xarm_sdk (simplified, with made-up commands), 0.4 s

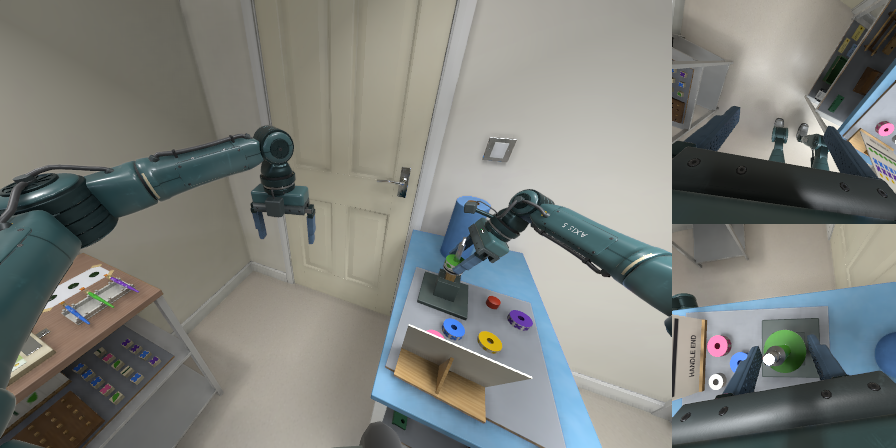R 622 -236 152, 6 47 -88, 99 -13 0, 60. L 524 201 256, 0 0 -100, 0 -100 0, 110. Base. Camera 117 15 569, 83 14 -55, 16 -99 0
right.set_servo_cartesian([622.1, -235.7, 152.0, 180.0, -28.2, 82.6])
right.set_gripper_position(462)
left.set_servo_cartesian([523.6, 200.7, 256.4, 180.0, 0.0, 0.0])
left.set_gripper_position(850)
base.move(0.0, 0.0, 0.0)

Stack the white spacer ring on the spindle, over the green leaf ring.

right.set_servo_cartesian([620.8, -241.1, 153.6, 180.2, -28.2, 82.5])
right.set_gripper_position(486)
left.set_servo_cartesian([523.5, 200.6, 256.4, 180.0, 0.0, 0.0])
base.move(0.0, 0.1, 0.0)
